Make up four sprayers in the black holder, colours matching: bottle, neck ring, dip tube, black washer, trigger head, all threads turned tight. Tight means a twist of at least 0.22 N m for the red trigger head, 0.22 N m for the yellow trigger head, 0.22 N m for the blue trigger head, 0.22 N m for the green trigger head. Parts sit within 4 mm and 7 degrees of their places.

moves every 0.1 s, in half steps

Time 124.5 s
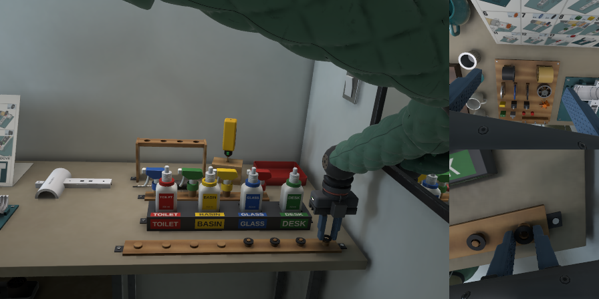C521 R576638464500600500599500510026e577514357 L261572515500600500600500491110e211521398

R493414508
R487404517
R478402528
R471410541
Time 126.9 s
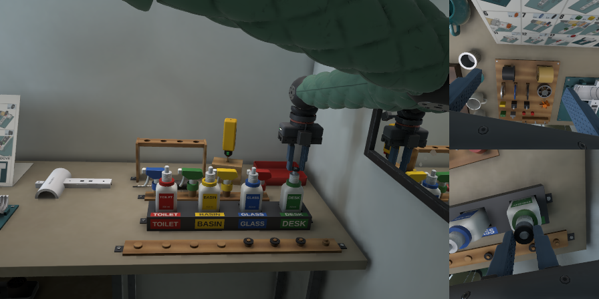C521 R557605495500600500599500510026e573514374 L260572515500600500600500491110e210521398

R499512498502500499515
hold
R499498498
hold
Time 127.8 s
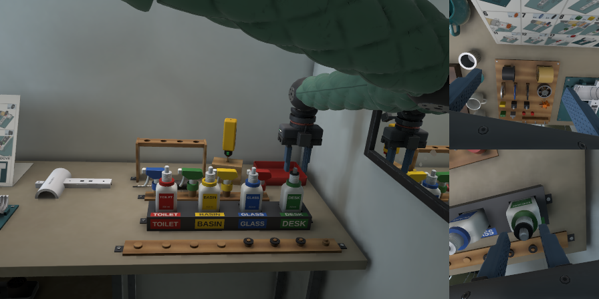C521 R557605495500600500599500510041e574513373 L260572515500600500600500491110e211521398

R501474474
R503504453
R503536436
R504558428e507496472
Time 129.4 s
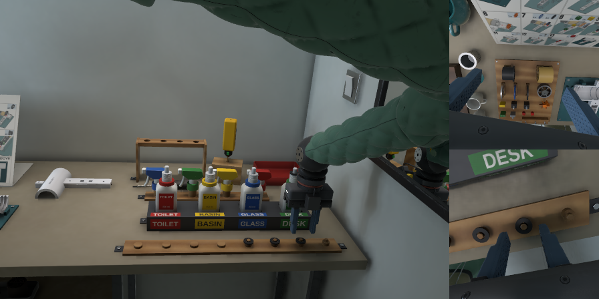C521 R559634462500600500599500510041e578512356 L261572515500600500600500491110e211521398

hold
hold
R499506498
R499518498
R499526498
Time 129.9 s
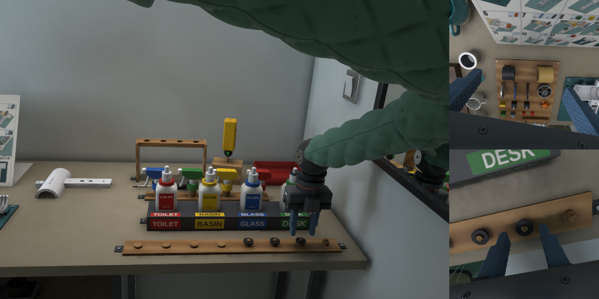C521 R559636462500600500599500510041e577513356 L260572515500600500600500491110e211521398

R500526497
R499518498
R499508498
R500502497
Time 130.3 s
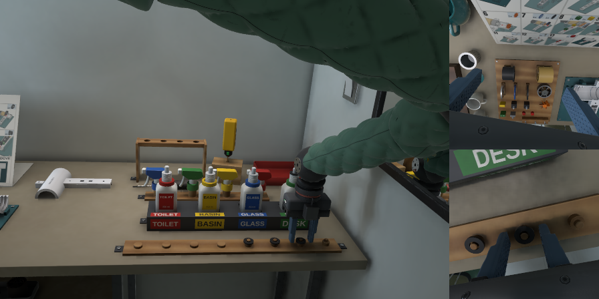C521 R559641462500600500599500510041e576516357 L261572515500600500600500491110e211521398

hold
R499496498
R499496498500500500460
hold
hold
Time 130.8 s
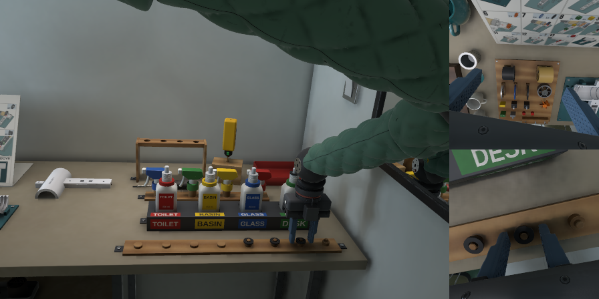C521 R559641462500600500599500510034e576516357 L260572515500600500600500491110e211521398

hold
hold
hold
R499494498
R499482498
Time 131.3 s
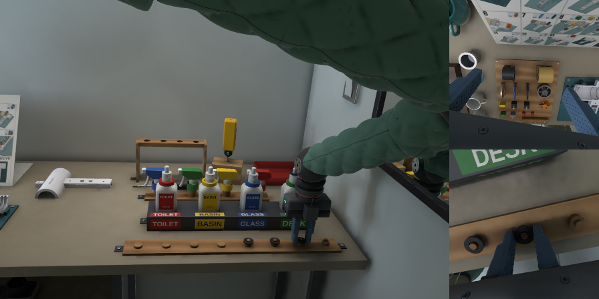C521 R559641462500600500599500510026e576516357 L260572515500600500600500491110e211521398

R498466501
R487448509
R472434523
R460420534
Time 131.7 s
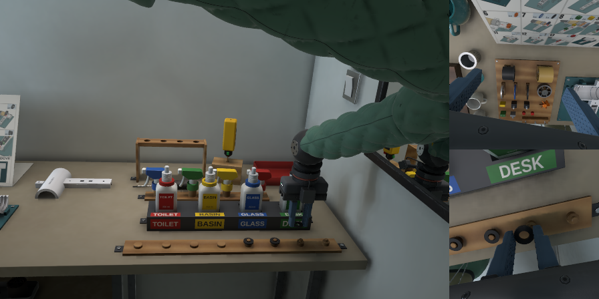C521 R555629466500600500599500510026e578512357 L260572515500600500600500491110e211521398

R451416541e497492530
R445412547
R445414550
R444420549
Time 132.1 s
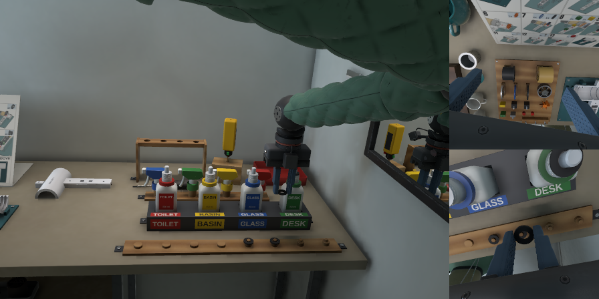C521 R544611476500600500599500510026e577510362 L260572515500600500600500491110e211521398

R439420552
R437428553
R439438555
R449470545
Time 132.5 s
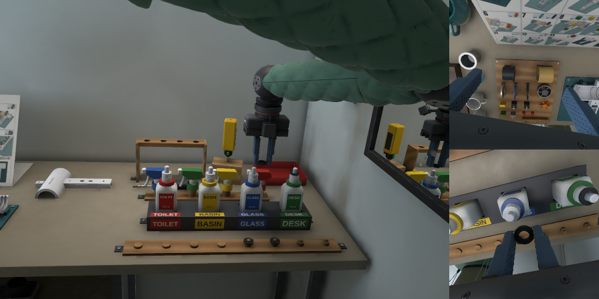C521 R530597488500600500599500510026e574512371 L260572515500600500600500491110e211521398

R467500529
R482512513501500502500
R496512501
R502510496
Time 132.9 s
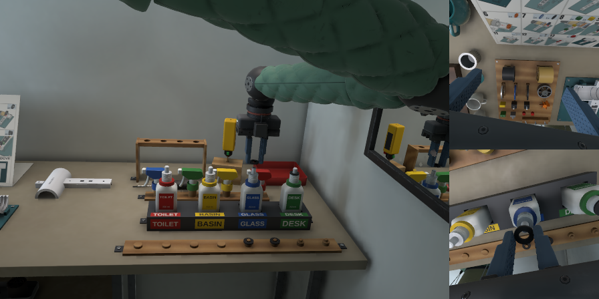C521 R527600491500600500599500510026e572515375 L260572515500600500600500491110e211521398

hold
R502502499
hold
hold
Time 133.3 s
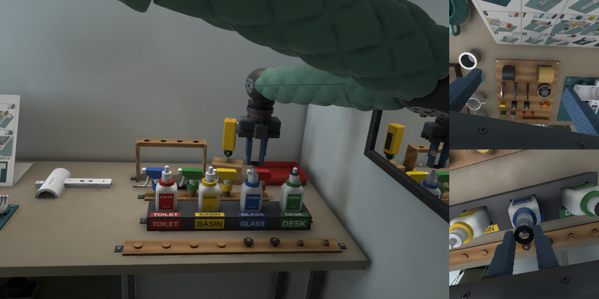C521 R527601491500600500599500510026e572516376 L260572515500600500600500491110e211521398

hold
R500504497
R499512496
R499520496e492510516
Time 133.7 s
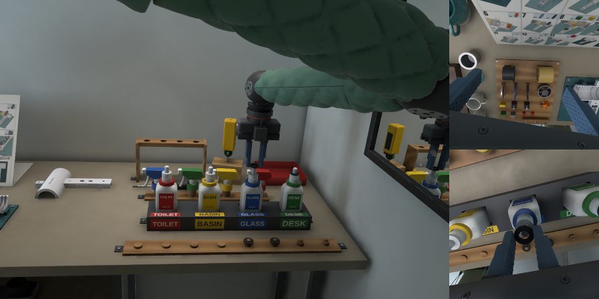C521 R527603491500600500599500510026e572516376 L260572515500600500600500491110e211521398

R500524497
R502518499
R500514497500500500515
hold
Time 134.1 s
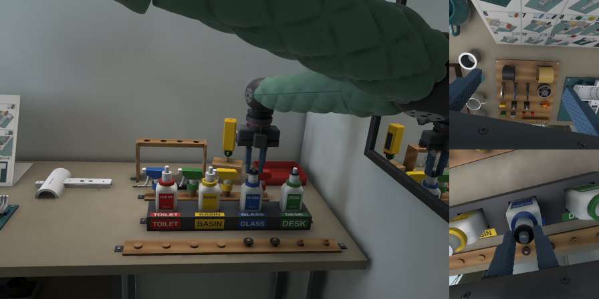C521 R527607491500600500599500510026e571517376 L260572515500600500600500491110e211521398

hold
hold
hold
hold
R500484500
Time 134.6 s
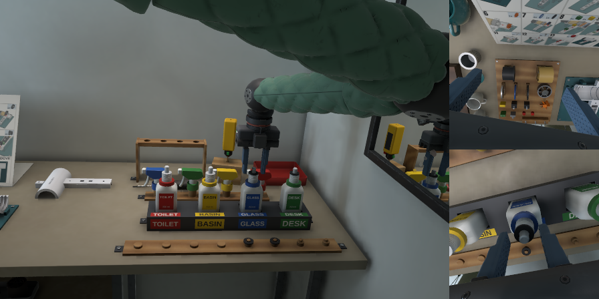C521 R527607491500600500599500510041e571518376 L260572515500600500600500491110e211521398

R500468497
R507464485
R513470471
R524500448
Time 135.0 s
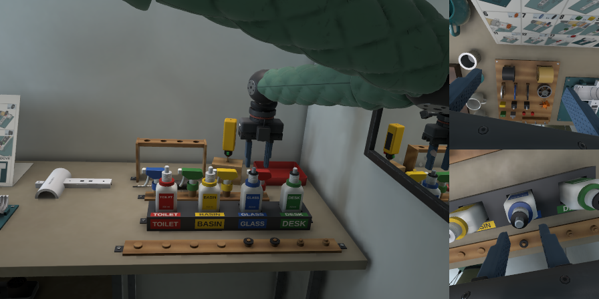C521 R529601487500600500599500510041e573514373 L260572515500600500600500491110e211521398

R532530429
R536552421
R536562424
R532572429
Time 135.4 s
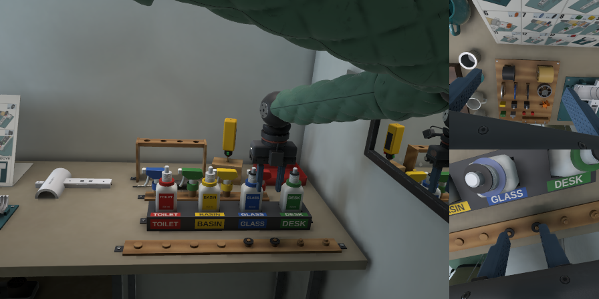C521 R537613471500600500599500510041e577510361 L260572515500600500600500491110e211521398

R528574437
R524574448
R518570460e496516501
R508554474
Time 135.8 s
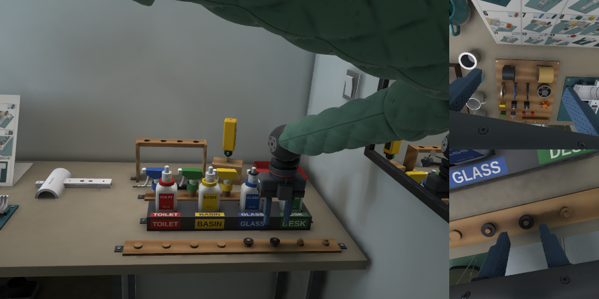C521 R541630461500600500599500510041e578511356 L260572515500600500600500491110e211521398

R505532489
R501518494
R500510497
R500506497
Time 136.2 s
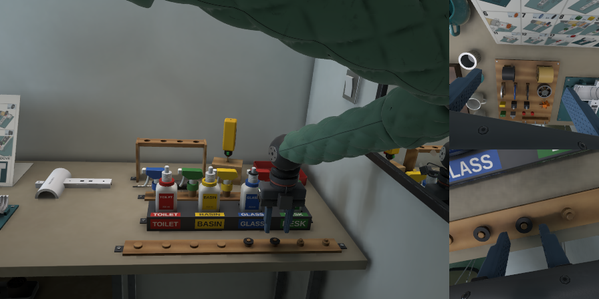C521 R542634460500600500599500510041e577513357 L260572515500600500600500491110e211521398

R499502498
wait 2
R500498497
hold
R500500497
R499508498
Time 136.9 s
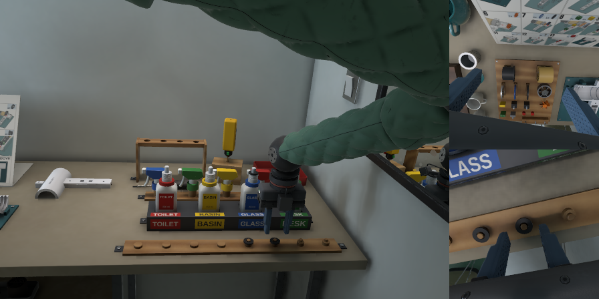C521 R542635460500600500599500510041e577514357 L260572515500600500600500491110e211521398

R499518498
R499524498
R499526498
R500520500
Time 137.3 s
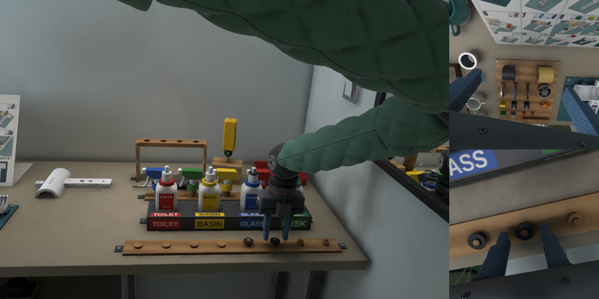C521 R541640460500600500599500510041e576517358 L260572515500600500600500491110e211521398

R502508499
hold
hold
R499498498500500500460
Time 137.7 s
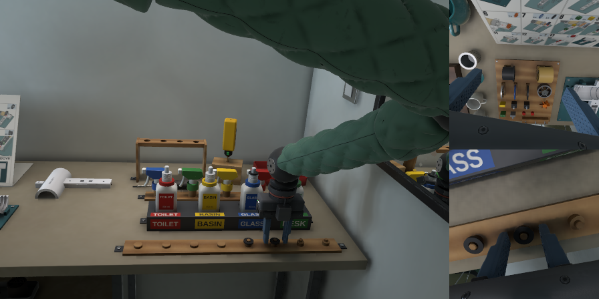C521 R542641460500600500599500510041e576518359 L260572515500600500600500491110e211521398

hold
hold
hold
R499490498
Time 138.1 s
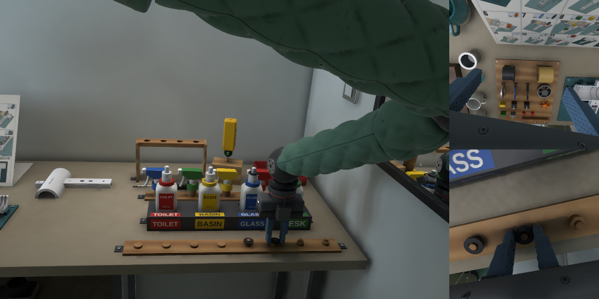C521 R542642460500600500599500510026e576518359 L260572515500600500600500491110e211521398

R499476498
R492462499
R477452499
R455442503
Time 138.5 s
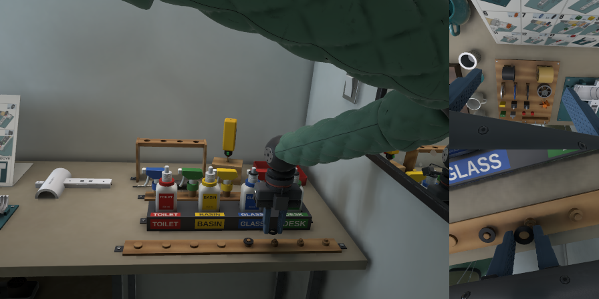C521 R538633461500600500599500510026e577515357 L260572515500600500600500491110e211521398

R436436507
R426434514
R422434522
R422434530e488512544
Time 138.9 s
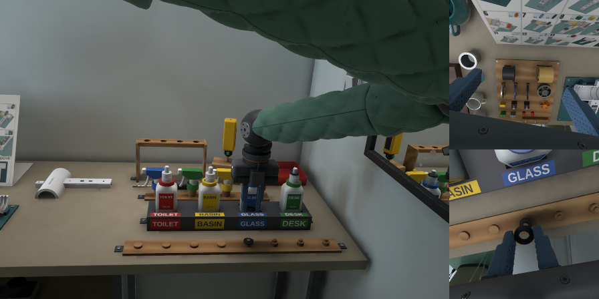C521 R524621464500600500599500510026e576514360 L260572515500600500600500491110e211521398

R424436536
R432436542
R433438551
R440442557
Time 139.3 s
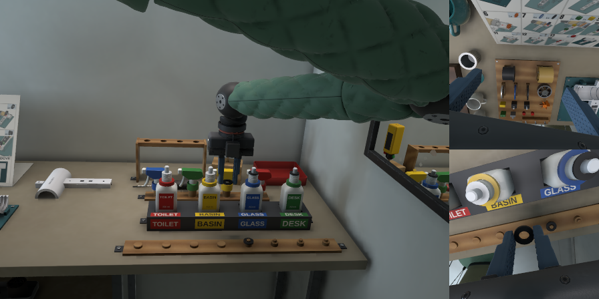C521 R507606475500600500599500510026e573517370 L260572515500600500600500491110e211521398

R443446564
R455460560
R467476549
R481490531
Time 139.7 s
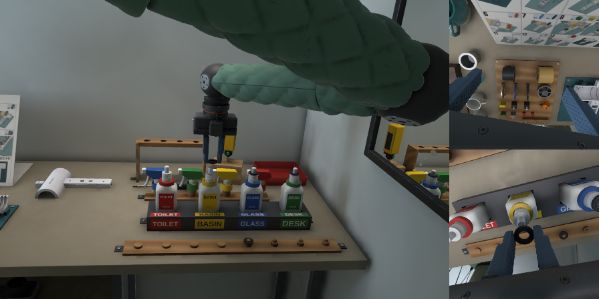C521 R497599487500600500599500510026e568522382 L260572515500600500600500491110e211521398

R494504512
R500508500
R502506496
hold
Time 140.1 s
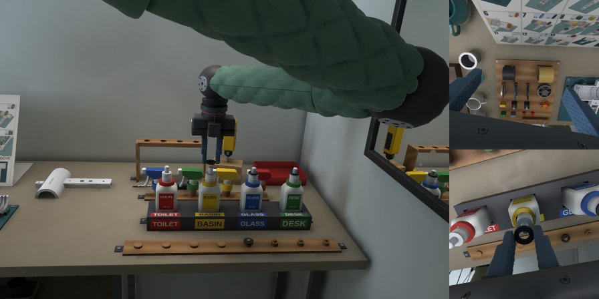C521 R497600488500600500599500510026e566523384 L260572515500600500600500491110e210521397

R502500499
R502500499
hold
hold
